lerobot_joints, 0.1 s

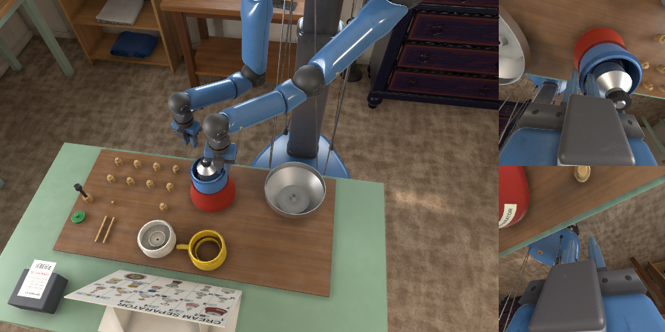R joints 43 -3 110 0 -107 -29, 322 -440 78, 0 0 -100, -24 -97 0, 26. L joints -50 52 44 0 -95 51, 488 -263 184, 0 0 -100, 3 -100 0, 17. Torso joints 704. Base. Camera 1108 -27 1197, -53 -13 -84, -17 98 -4
{"right_j1.pos": 42.8, "right_j2.pos": -3.4, "right_j3.pos": 110.4, "right_j4.pos": 0.1, "right_j5.pos": -107.1, "right_j6.pos": -28.9, "right_grip.pos": 27, "left_j1.pos": -49.6, "left_j2.pos": 51.9, "left_j3.pos": 43.6, "left_j4.pos": -0.1, "left_j5.pos": -95.3, "left_j6.pos": 51.1, "left_grip.pos": 18, "t1.pos": 704.3, "forward.pos": 0.0, "left.pos": 0.0, "turn_left.pos": 0.0}

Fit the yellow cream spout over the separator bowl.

{"right_j1.pos": 40.5, "right_j2.pos": 0.4, "right_j3.pos": 110.3, "right_j4.pos": 0.0, "right_j5.pos": -110.8, "right_j6.pos": -31.2, "right_grip.pos": 27, "left_j1.pos": -49.4, "left_j2.pos": 51.5, "left_j3.pos": 50.7, "left_j4.pos": 0.0, "left_j5.pos": -102.1, "left_j6.pos": 50.9, "left_grip.pos": 18, "t1.pos": 704.4, "forward.pos": 0.0, "left.pos": 0.1, "turn_left.pos": 0.0}
